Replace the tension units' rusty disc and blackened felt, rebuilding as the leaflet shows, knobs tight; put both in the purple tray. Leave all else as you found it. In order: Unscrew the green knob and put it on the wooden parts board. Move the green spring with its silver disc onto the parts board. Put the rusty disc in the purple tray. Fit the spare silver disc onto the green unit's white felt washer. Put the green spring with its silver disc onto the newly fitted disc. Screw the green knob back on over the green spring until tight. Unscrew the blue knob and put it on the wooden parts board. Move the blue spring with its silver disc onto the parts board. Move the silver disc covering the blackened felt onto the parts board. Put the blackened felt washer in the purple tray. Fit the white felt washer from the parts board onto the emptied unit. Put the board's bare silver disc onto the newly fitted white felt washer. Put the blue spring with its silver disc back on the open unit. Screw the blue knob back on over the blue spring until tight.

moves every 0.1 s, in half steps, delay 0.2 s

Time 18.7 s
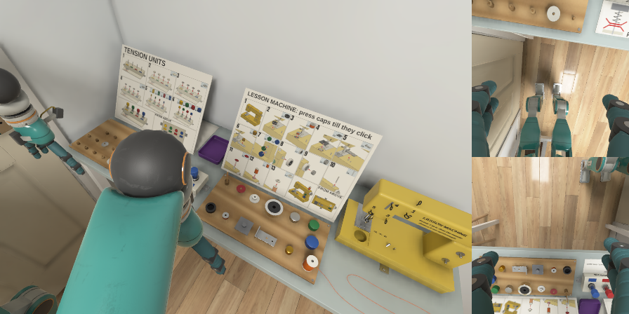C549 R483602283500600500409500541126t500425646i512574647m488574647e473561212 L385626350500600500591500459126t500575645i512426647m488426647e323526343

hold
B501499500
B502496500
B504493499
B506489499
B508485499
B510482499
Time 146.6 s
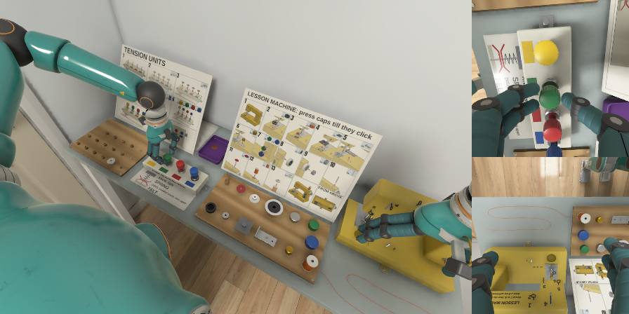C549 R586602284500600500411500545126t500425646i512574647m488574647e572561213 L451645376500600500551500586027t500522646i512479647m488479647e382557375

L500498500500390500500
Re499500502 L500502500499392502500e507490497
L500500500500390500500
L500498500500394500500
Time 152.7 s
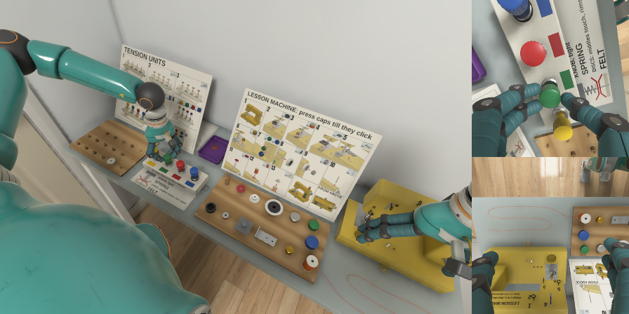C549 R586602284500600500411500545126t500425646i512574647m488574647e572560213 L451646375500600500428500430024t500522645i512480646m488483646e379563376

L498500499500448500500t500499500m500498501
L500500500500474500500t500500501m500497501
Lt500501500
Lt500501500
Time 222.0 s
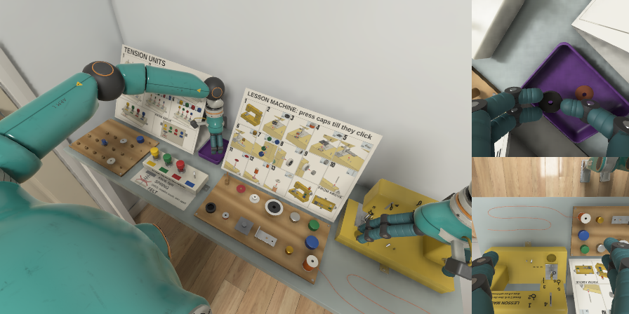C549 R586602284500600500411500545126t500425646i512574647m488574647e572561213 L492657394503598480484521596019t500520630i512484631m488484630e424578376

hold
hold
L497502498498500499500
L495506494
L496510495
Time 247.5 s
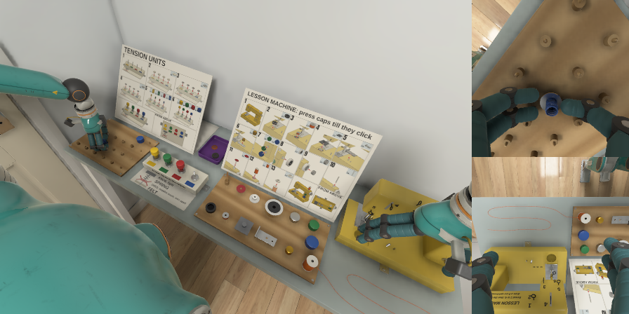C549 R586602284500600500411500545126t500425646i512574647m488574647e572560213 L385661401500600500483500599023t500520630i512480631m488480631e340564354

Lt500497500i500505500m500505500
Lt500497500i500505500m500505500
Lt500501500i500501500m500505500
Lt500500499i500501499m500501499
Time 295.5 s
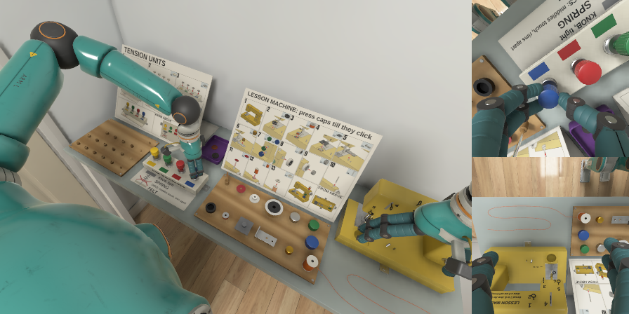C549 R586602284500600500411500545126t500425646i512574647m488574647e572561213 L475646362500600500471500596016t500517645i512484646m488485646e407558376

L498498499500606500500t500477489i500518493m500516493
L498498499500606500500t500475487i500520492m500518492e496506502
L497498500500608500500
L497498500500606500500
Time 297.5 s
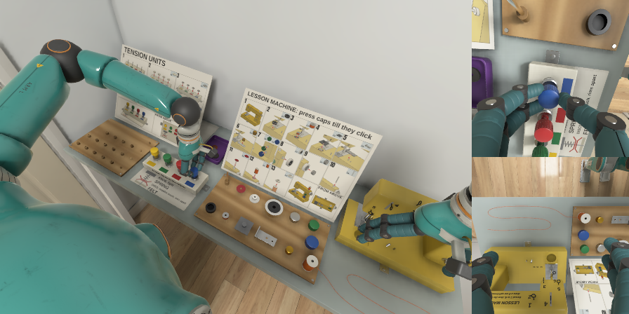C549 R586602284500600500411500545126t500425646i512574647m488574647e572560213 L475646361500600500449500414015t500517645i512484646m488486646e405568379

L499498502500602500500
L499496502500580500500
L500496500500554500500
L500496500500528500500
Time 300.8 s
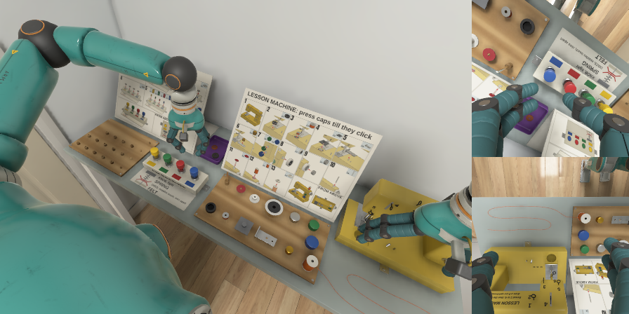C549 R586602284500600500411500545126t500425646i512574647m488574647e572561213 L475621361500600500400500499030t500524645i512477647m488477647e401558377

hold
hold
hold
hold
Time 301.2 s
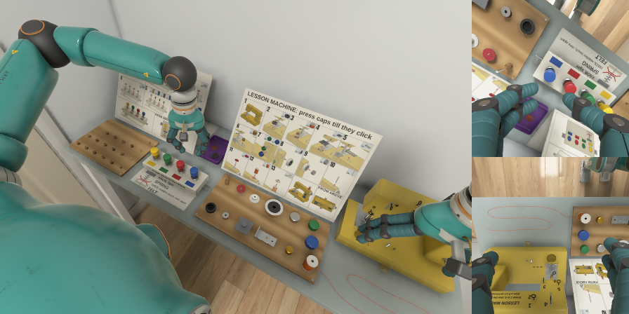C549 R586602284500600500411500545126t500425646i512574647m488574647e572561213 L475621361500600500400500499030t500524645i512477647m488477647e401558377

done
